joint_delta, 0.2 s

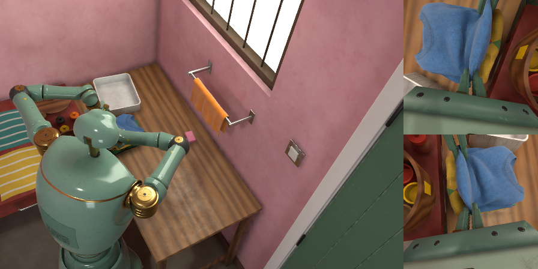R joints 102 -2 -99 111 -152 86 26, 403 149 106, 38 37 -85, 89 -38 24, 7. L joints 107 73 -102 121 -106 76 -91, 456 270 104, 11 -32 -94, -89 39 -24, 8. Torso joints 222. Base. Camera -495 -677 1672, 59 25 -77, 51 -85 12

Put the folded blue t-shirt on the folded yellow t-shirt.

R501500498504493501504526 L500499500498501501499525 B500500500
